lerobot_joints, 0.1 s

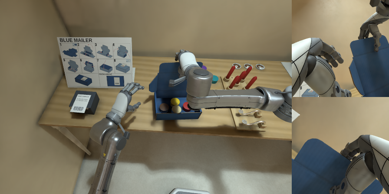R joints 83 11 -74 92 12 -88 89, 688 203 248, 53 7 -85, 84 11 53, 62, tips 12 12 134, 25 90 135, 7 90 135, -12 90 132. L joints -10 39 18 133 71 -29 -2, 547 377 181, 70 -50 -51, -57 2 -82, 64, tips 12 -11 134, 25 -91 135, 6 -91 135, -11 -92 132. Torso joints 597. Base. Camera 139 299 743, 58 7 -81, 10 -99 -1
{"right_j1.pos": 83.0, "right_j2.pos": 11.0, "right_j3.pos": -73.5, "right_j4.pos": 91.9, "right_j5.pos": 12.3, "right_j6.pos": -88.3, "right_j7.pos": 89.3, "right_grip.pos": 59, "right_thumb_x.pos": 12.2, "right_thumb_y.pos": 12.0, "right_thumb_z.pos": 134.0, "right_index_x.pos": 24.6, "right_index_y.pos": 89.6, "right_index_z.pos": 135.3, "right_middle_x.pos": 6.5, "right_middle_y.pos": 89.9, "right_middle_z.pos": 134.8, "right_ring_x.pos": -11.6, "right_ring_y.pos": 90.3, "right_ring_z.pos": 131.5, "left_j1.pos": -10.4, "left_j2.pos": 38.8, "left_j3.pos": 17.6, "left_j4.pos": 132.8, "left_j5.pos": 70.7, "left_j6.pos": -28.8, "left_j7.pos": -2.1, "left_grip.pos": 62, "left_thumb_x.pos": 12.1, "left_thumb_y.pos": -10.7, "left_thumb_z.pos": 133.8, "left_index_x.pos": 25.2, "left_index_y.pos": -91.0, "left_index_z.pos": 135.3, "left_middle_x.pos": 6.2, "left_middle_y.pos": -91.0, "left_middle_z.pos": 135.2, "left_ring_x.pos": -11.2, "left_ring_y.pos": -91.6, "left_ring_z.pos": 131.5, "t1.pos": 597.5, "forward.pos": 0.0, "left.pos": 0.0, "turn_left.pos": 0.0}

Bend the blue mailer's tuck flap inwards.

{"right_j1.pos": 83.0, "right_j2.pos": 11.0, "right_j3.pos": -73.5, "right_j4.pos": 91.9, "right_j5.pos": 12.3, "right_j6.pos": -88.2, "right_j7.pos": 89.3, "right_grip.pos": 59, "right_thumb_x.pos": 12.4, "right_thumb_y.pos": 11.7, "right_thumb_z.pos": 134.0, "right_index_x.pos": 24.6, "right_index_y.pos": 89.7, "right_index_z.pos": 135.3, "right_middle_x.pos": 6.5, "right_middle_y.pos": 90.0, "right_middle_z.pos": 134.9, "right_ring_x.pos": -11.6, "right_ring_y.pos": 90.4, "right_ring_z.pos": 131.5, "left_j1.pos": -10.4, "left_j2.pos": 38.6, "left_j3.pos": 17.6, "left_j4.pos": 132.9, "left_j5.pos": 70.2, "left_j6.pos": -29.0, "left_j7.pos": -1.8, "left_grip.pos": 62, "left_thumb_x.pos": 12.3, "left_thumb_y.pos": -10.8, "left_thumb_z.pos": 133.8, "left_index_x.pos": 25.2, "left_index_y.pos": -91.1, "left_index_z.pos": 135.3, "left_middle_x.pos": 6.2, "left_middle_y.pos": -91.1, "left_middle_z.pos": 135.2, "left_ring_x.pos": -11.2, "left_ring_y.pos": -91.7, "left_ring_z.pos": 131.5, "t1.pos": 597.5, "forward.pos": 0.0, "left.pos": -0.1, "turn_left.pos": 0.0}
